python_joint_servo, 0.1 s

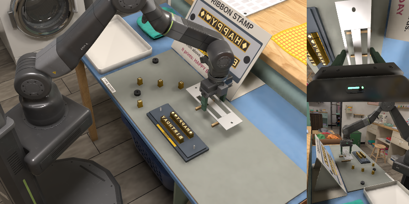R joints 47 56 64 0 60 67, 433 -495 77, -1 0 -100, 92 -40 -1, 75. Torso joints 445. Base. Camera -471 -849 1072, 57 39 -72, 56 -83 -1
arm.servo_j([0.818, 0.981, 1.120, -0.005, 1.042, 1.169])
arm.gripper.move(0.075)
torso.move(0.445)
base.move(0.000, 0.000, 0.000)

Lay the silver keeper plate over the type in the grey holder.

arm.servo_j([0.844, 0.915, 1.257, -0.006, 0.971, 1.143])
arm.gripper.move(0.065)
